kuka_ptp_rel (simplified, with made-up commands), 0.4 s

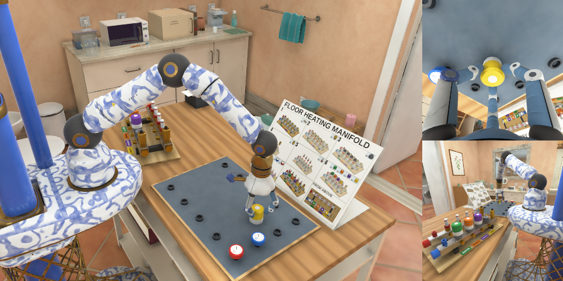R joints 23 51 -29 83 30 53 -79, 467 -356 56, 1 2 -100, 95 30 2, 38, tips 0 -26 146, 23 13 146, -24 14 146. Torso joints 593. Base. Camera -97 -944 801, 47 71 -52, 84 -54 1

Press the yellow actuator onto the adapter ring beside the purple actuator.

PTP_REL {A1 -0.25, A2 -0.92, A3 -0.26, A4 0.28, A5 -0.39, A6 0.58, A7 0.22}
GRIP(22.7)
SET_index({index_x -0.4, index_y 0.0, index_z -1.0})
SET_middle({middle_x 0.6, middle_y -0.9, middle_z -1.0})
